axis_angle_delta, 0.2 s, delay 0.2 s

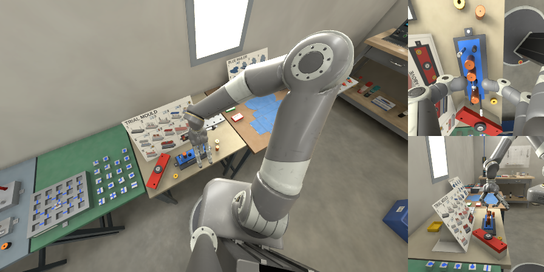R 365 264 142, 1 -1 -100, -87 -50 0, 23, tips 0 -27 157, 30 121 160, 0 20 158, -30 123 159. Base. Camera 7 169 859, 51 9 -85, 17 -99 0

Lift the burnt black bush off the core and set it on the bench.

position: -2.7 5.2 -3.3; rotation: 0.02 0.05 1.00 9.2; gripper: 3.0; thumb: 0.0 -0.1 0.1; index: 0.0 0.4 -0.4; middle: 0.0 0.6 0.2; ring: 0.0 0.2 -0.2
base: 0.0 0.0 0.0
